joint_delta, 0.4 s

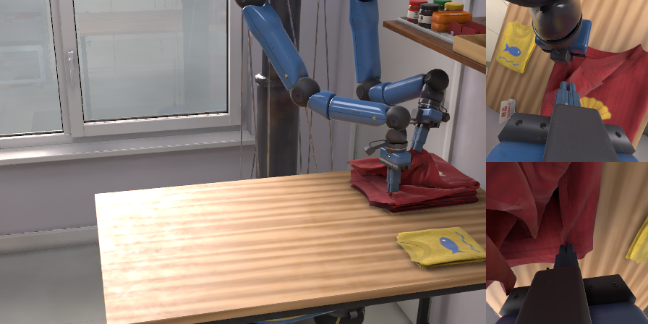R joints -32 30 62 -2 -89 -58, 547 64 67, 6 -1 -100, 100 0 6, 2. L joints 8 6 111 30 -101 -91, 514 164 173, 28 -45 -85, -95 -2 -31, 4. Torso joints 765. Base. Camera 2070 -1130 944, -84 38 -39, 41 91 1

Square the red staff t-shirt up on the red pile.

R494487521510482531498 L500499501500501500496 B500500500
